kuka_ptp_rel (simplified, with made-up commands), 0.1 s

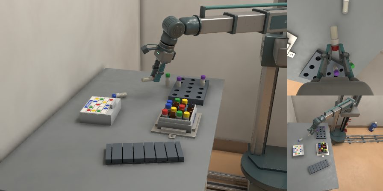R joints 51 92 143 144 -13 -80 0, 514 -650 96, -3 -31 -95, -76 -61 22, 19. Torso joints 642. Base. Camera 1861 -372 635, -88 -22 -41, -24 97 0

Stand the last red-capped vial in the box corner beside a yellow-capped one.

PTP_REL {A1 -1.82, A2 0.08, A3 -2.6, A4 -2.6, A5 -3.39, A6 0.48, A7 -4.16}
GRIP(13.1)
